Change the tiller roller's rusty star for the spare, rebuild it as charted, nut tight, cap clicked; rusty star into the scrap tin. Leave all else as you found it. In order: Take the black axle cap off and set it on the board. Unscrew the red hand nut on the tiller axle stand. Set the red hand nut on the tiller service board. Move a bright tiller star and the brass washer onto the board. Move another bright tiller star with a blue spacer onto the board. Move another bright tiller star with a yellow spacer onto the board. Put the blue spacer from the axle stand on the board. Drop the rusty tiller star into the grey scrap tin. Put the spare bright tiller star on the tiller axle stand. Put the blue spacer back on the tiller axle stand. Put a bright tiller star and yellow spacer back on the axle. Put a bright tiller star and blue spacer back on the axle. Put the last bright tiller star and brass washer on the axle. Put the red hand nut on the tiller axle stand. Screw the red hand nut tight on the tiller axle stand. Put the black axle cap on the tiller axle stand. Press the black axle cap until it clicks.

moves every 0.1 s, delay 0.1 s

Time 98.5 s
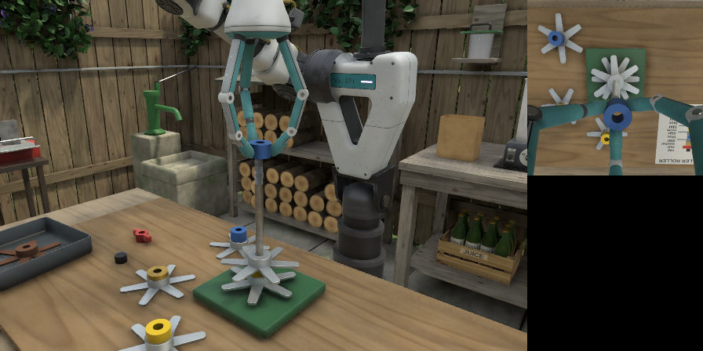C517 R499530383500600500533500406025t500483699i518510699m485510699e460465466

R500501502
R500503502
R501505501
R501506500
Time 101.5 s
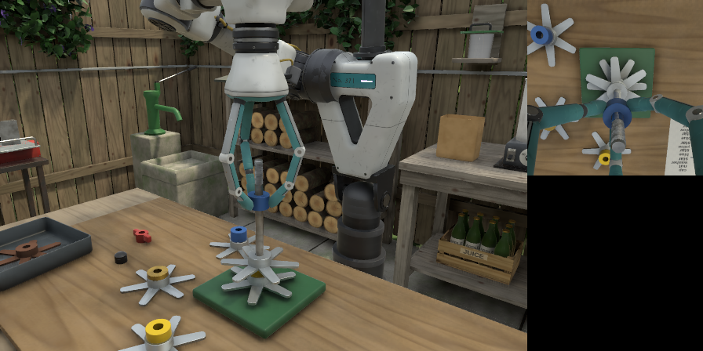C517 R498552384500600500533500406025t500483699i518510699m485510699e456473465

R502543501e494521494
R502531500e495514498
R502521501e497510498
R501510500e497507500
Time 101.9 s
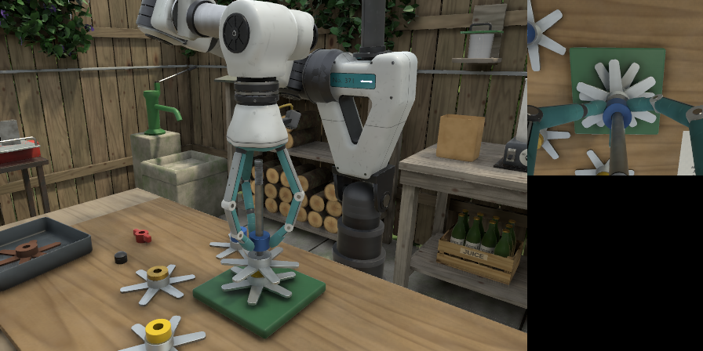C517 R499567384500600500533500406025t500483699i518510699m485510699e454480463

hold
hold
hold
R502499500t501508498i485492495m512494496
R502500500t500503500i495497499m504498499
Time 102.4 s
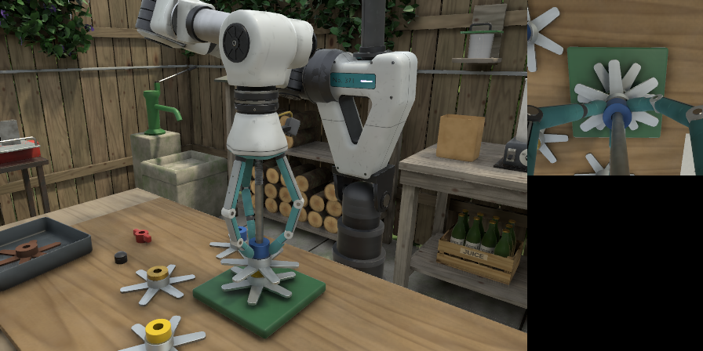C517 R498568384500600500533500406025t500483699i518510699m485510699e453482462

Rt500499500i501500500m499500500
Ri501501500m499501500
Rt500498500i501501500m499501500
R501496500t500498500i501501500m498501500
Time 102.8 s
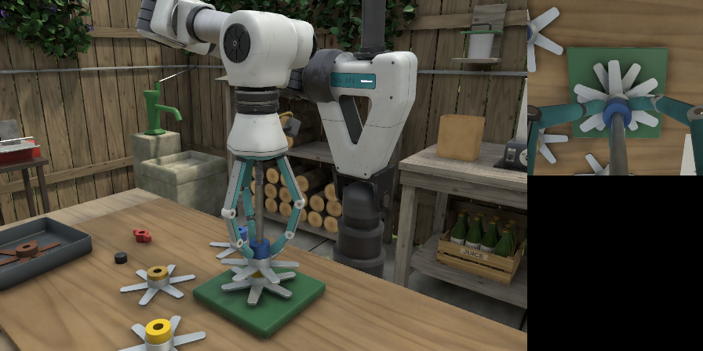C517 R498569384500600500533500406028t500481700i520511699m483510699e453482462

R501484500t500493500i505503500m495503500
R501468500t500489500i508505500m491505500
R502452500i506503500
R502442500i502501500e509473507
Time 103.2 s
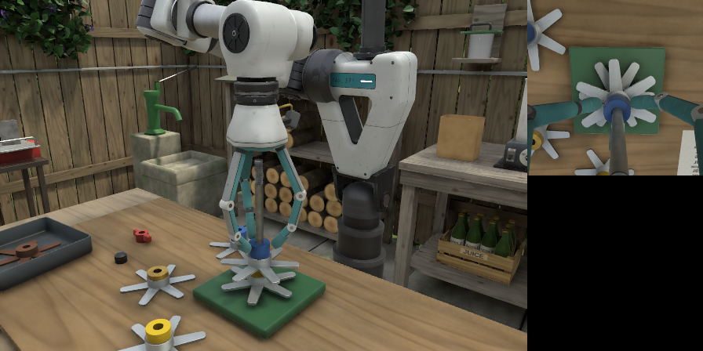C517 R498564384500600500533500406042t500474699i525514700m478514700e454480463

R502436500
R501436500
R499441497
R494450493
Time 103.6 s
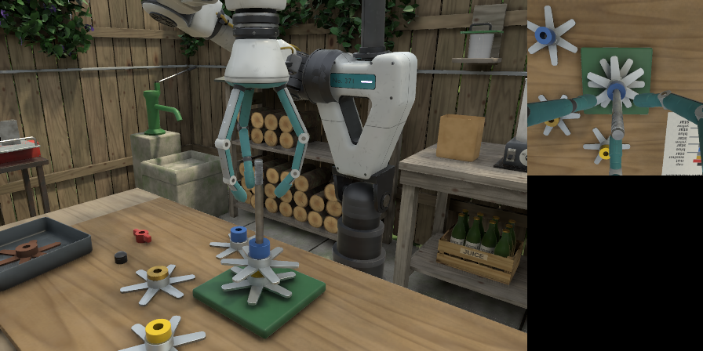C517 R498542384500600500533500406050t500469699i527516700m473516700e457470466

R483466483e511493493
R472482474e510501488
R463495465e511510481
R458505460e512518475
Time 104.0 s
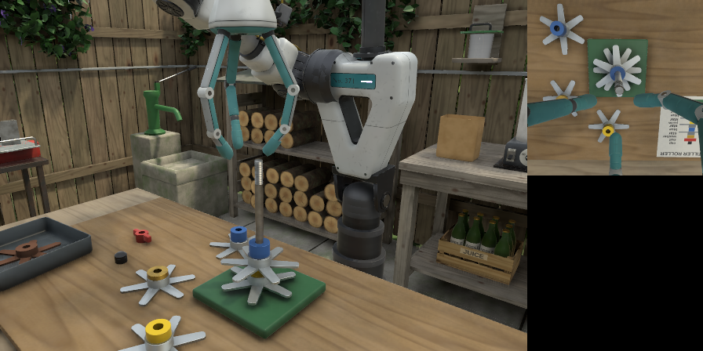C517 R493529379500600500533500406050t500469699i527516700m473516700e461466464

R457516459e512523474
R461527463
R468540471
R477551478
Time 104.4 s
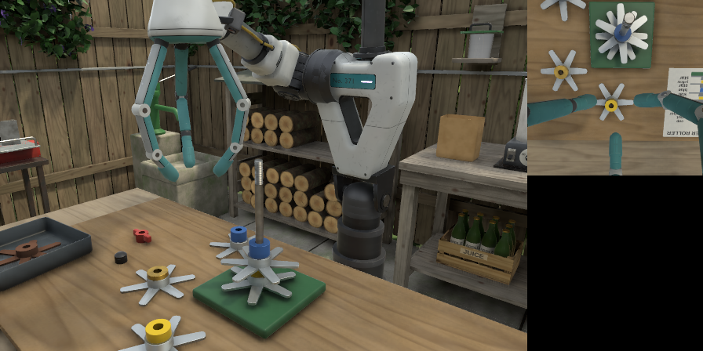C517 R478534365501600501533500406050t500469699i527516700m473516700e465474455

R484558485e495534488
R489561490e492532492
R491562492e494533492
R492561492e496532494
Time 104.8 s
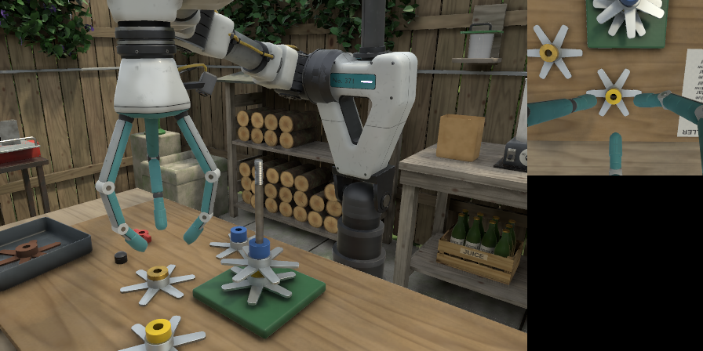C517 R470551358500600501533501406050t500469699i527516700m473516700e464485450

R493555493
R495544494
R498527497
hold
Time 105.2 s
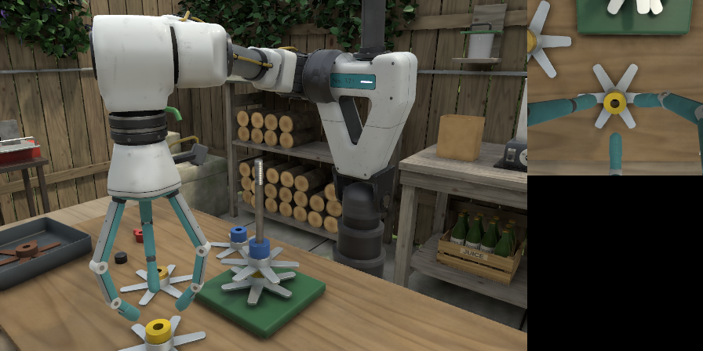C517 R467572356500600501533501406050t500469699i527516700m473516700e463496447

R502502500
hold
hold
R501505501
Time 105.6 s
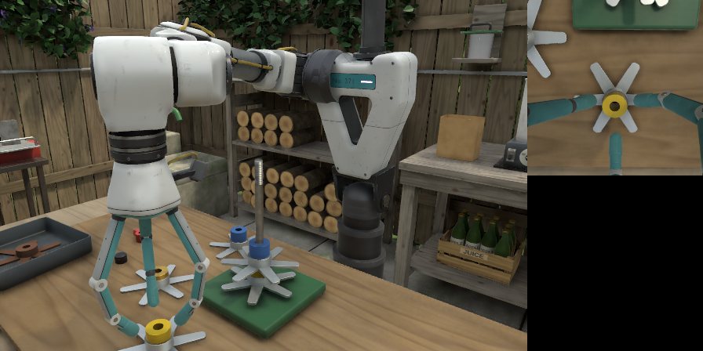C517 R466577355500600500533500406050t500469699i527516700m473516700e463498447

R502511501
R502516501
R502517501
R501516501
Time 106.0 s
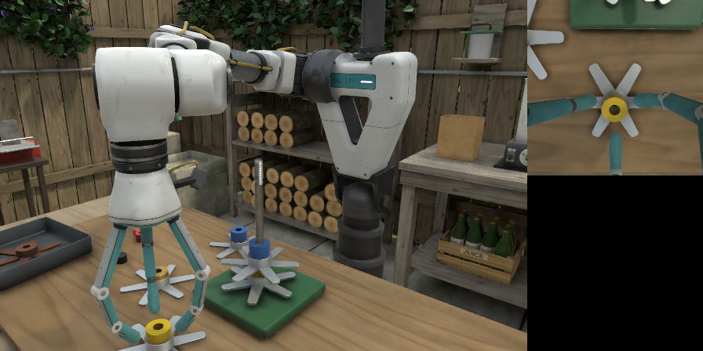C517 R467580355500600500533500406050t500469699i527516700m473516700e463500447

R501514501
R501510500
hold
R502500500
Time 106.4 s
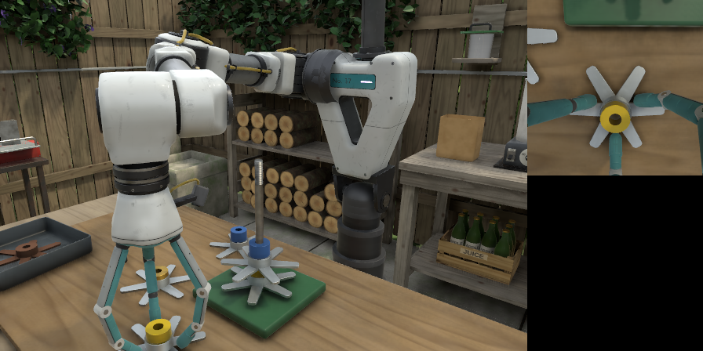C517 R466586355500600500533500406050t500469699i527516700m473516700e462503447

hold
hold
Rt500503500i497499500m502498500
Rt500508500i493496500m507495500
Rt500512500i490494500m510494500
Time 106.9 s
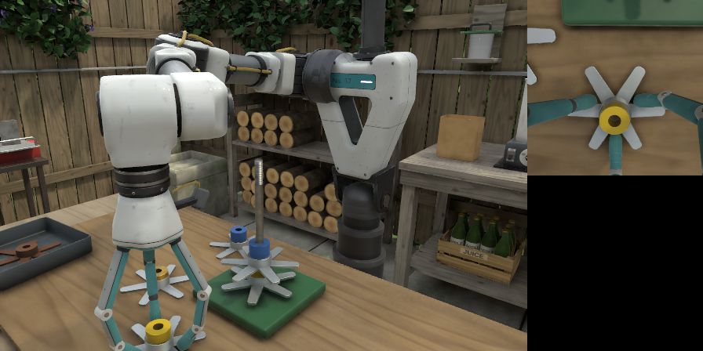C517 R467587355500600500533500406048t500470699i526515700m474516700e462503447

Rt500503499i496497499m504497499
Rt500508497i489494496m510494496
Rt500513495i482490493m517490493
R501496501t500514496i481490493m518490494
